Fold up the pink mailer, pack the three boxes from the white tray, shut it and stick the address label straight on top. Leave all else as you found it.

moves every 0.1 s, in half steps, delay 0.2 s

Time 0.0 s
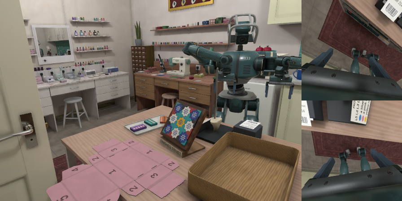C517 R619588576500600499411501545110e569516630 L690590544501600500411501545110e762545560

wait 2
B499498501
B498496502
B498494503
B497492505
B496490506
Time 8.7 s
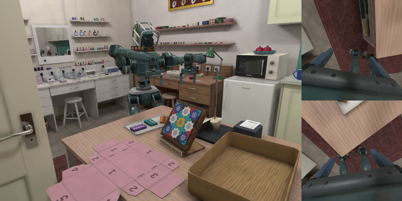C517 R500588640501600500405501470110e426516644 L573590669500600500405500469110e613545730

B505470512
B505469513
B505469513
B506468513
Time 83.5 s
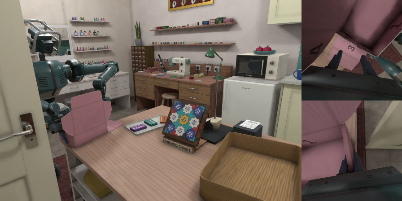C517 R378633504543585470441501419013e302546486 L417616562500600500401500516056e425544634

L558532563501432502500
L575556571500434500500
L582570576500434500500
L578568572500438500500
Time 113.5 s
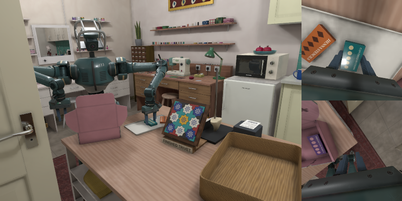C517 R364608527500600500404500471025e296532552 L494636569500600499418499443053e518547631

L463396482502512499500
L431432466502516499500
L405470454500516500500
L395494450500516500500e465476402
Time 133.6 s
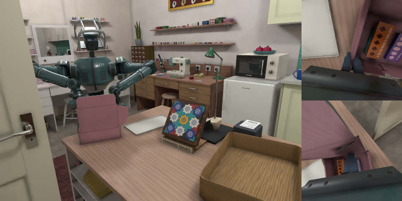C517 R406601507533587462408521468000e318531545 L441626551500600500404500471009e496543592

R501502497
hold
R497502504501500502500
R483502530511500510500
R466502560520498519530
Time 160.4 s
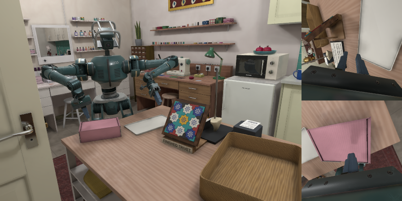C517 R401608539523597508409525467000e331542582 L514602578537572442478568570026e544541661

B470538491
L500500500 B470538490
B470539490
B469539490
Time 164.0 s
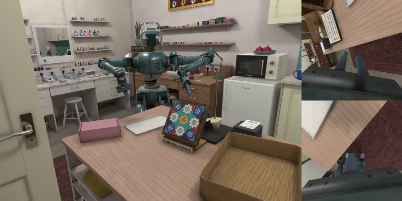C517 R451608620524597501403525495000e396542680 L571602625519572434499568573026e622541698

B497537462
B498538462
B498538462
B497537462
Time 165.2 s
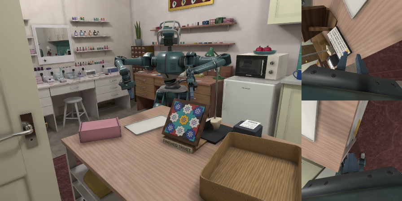C517 R457608637523597493407524528000e427542713 L572602601496572431524568570026e645541650

B498518482
B499514486
B499510489
B499506493
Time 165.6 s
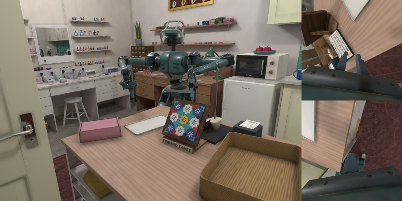C517 R459608639523597491409524533000e433542717 L571602597492572431528568568026e647541642

hold
hold
hold
hold
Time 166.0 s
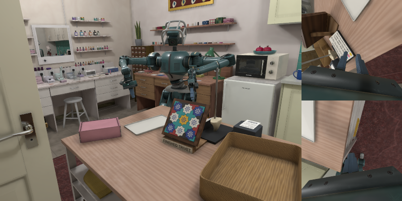C517 R459608640523597491409524534000e434542718 L571602596491572431528568568026e647541640

hold
L544500475490498502500
L587502450479494503500
L608502443476494505500
L605502442476494505500
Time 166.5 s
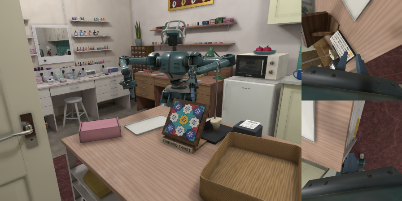C517 R459608640523597491409525534000e434542718 L577602592491568428527572564026e655545646

L605502442475492503500
L603502443475494503500
L603502441478494504500
L599504438478494504500
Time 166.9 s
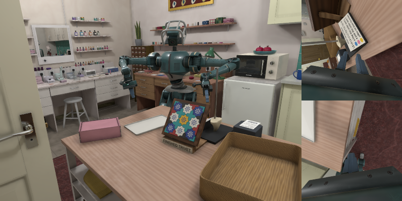C517 R459608640523597491409525534000e434542718 L600603580493553416522583551026e668552663

L595506434476494505500
L592510428476492505500
L587512422478492504500
L578516417478494504500
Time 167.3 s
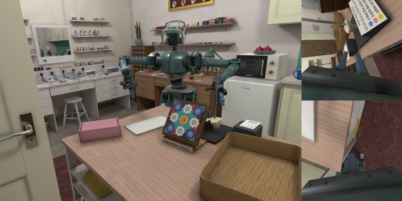C517 R459608640523597491409525534000e434542718 L620604567495539408517591538026e670553668

L570518410479494503500
Re498500501 L563520409484494503500e455506433
L544516429
L527512454
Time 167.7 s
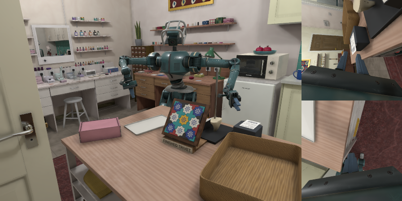C517 R459608640523597491409524534000e434542718 L638607549499523403514596523026e665552658

L510500475
hold
hold
hold
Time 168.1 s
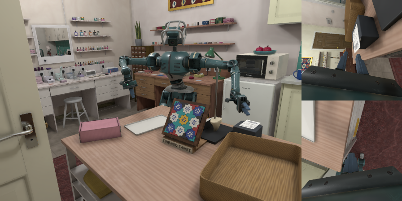C517 R459608640523597491409524534000e434542718 L646609538500520402513597520026e659554650

L500518496
L500536491
L500540487
L501532479500498500500
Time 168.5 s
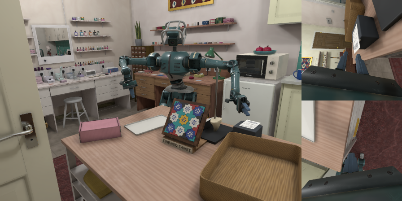C517 R459608640523597491409524534000e434542718 L645612537500520402513597519026e656556648

L500520471
L498510463
L501504460
L502502462
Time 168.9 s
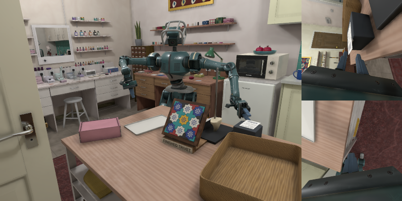C517 R459608640523597491409524534000e434542718 L645617533501519402513597519026e651559643

L500500471
L500500480
hold
hold
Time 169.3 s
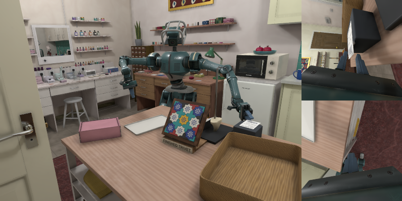C517 R459608640523597491409524534000e434542718 L645618525501519402512597519026e644562639

L500500500
L500500500500500500474
hold
L500500500
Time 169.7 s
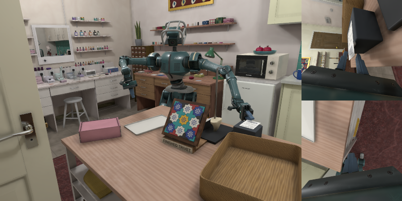C517 R459608640523597491409524534000e434542718 L645618523501519402513597519026e643563638

hold
hold
hold
hold
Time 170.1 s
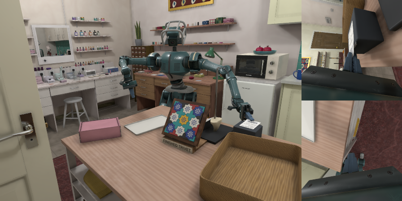C517 R459608640523597491409525534000e434542718 L645616523501518402512598518000e643563638

hold
L500502500504500500500
L501486502
L500458509
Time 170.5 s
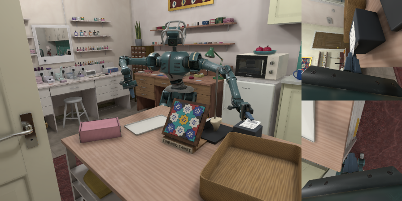C517 R459608640523597491409525534000e434542718 L645616523501517401512598517000e643563638

L499430521
L485422543
L470424563499502498500
L455436574498508496500
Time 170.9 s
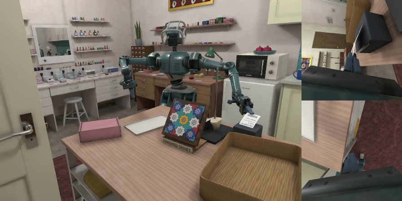C517 R459608640523597491409524534000e434542718 L644604528501519402512597519000e654554645

L444448579500514496500
L437460578500520496500
L430470577499522494500
L426480577499522494500
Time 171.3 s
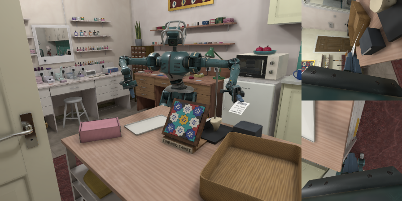C517 R459608640523597491409525534000e434542718 L634593543495520402515597519000e664552658

L423486576500522496500
L422492574500522496500
L419496571499522494500
L415498569499522494500
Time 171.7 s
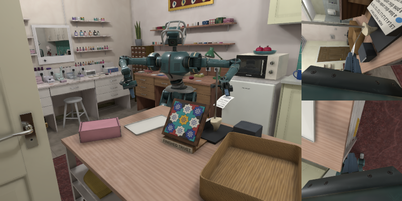C517 R459608640523597491409524534000e434542718 L618589560479520404521596516000e671553669

L413498565500520496500
L412500561500520496500
L409502560500522496500
L407502557500522496500
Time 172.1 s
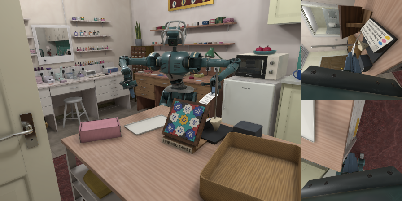C517 R459608640523597491409524534000e434542718 L596588577464522409529595511000e672552671

L406502555500522496500
L404502554499522494500
L403504552499522494500
L402506550500522496500e462496438
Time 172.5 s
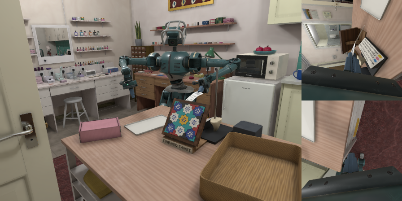C517 R459608640523597491409524534000e434542718 L578588588452523416533594507000e669552666

Re501496502 L403506548500520496500e451490433
L402504546500520496500
L401506544502522495500
L400508547502522495500
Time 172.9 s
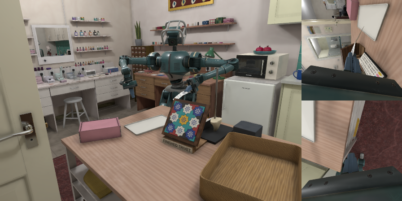C517 R459608640523597491409524534000e434541718 L556589599440525424538593501000e661551652

L402506546500520496500e424494436
L401506544500520496500e415490441
L401506544500522496500e412494449
L400506545500522496500e411494456
